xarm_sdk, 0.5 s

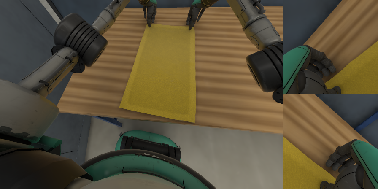R 791 -113 17, 0 0 -100, 99 13 1, 29, tips 15 25 124, 21 69 125, 4 69 125, -12 70 121, -28 72 109. L 793 106 17, 0 1 -100, -99 16 0, 28, tips 15 -25 124, 21 -69 125, 4 -69 125, -12 -70 121, -28 -72 109. Base. Head 12 50. Camera 184 16 348, 40 13 -91, 20 -98 -6
right.set_servo_cartesian([791.2, -113.3, 17.2, 179.7, -0.2, 97.4])
right.set_gripper_position(259)
right.move_thumb(14.8, 24.9, 124.5)
right.move_index(21.2, 69.0, 125.4)
right.move_middle(4.0, 69.4, 125.2)
right.move_ring(-12.2, 69.8, 121.4)
right.move_little(-27.8, 72.0, 109.1)
left.set_servo_cartesian([793.3, 105.6, 16.7, -179.8, 0.5, -99.3])
left.set_gripper_position(251)
left.move_thumb(14.6, -25.5, 124.1)
left.move_index(21.1, -68.8, 125.4)
left.move_middle(4.1, -68.9, 125.3)
left.move_ring(-12.3, -70.1, 121.3)
left.move_little(-28.0, -72.0, 109.1)
base.move(0.0, 0.0, 0.0)
head.move(12.0, 50.1)

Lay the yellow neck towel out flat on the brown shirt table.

right.set_servo_cartesian([792.0, -113.4, 14.8, 179.7, -0.2, 97.3])
right.set_gripper_position(106)
right.move_thumb(14.7, 33.5, 124.8)
right.move_index(21.2, 59.2, 125.5)
right.move_middle(4.1, 59.8, 125.2)
right.move_ring(-12.2, 60.3, 121.5)
right.move_little(-28.0, 62.2, 109.1)
left.set_servo_cartesian([793.7, 106.3, 12.9, -179.8, 0.5, -99.2])
left.set_gripper_position(114)
left.move_thumb(15.4, -32.0, 124.3)
left.move_index(21.1, -59.0, 125.5)
left.move_middle(4.1, -59.1, 125.3)
left.move_ring(-12.3, -62.3, 121.3)
left.move_little(-27.5, -62.2, 109.2)
base.move(0.0, -0.1, 0.0)
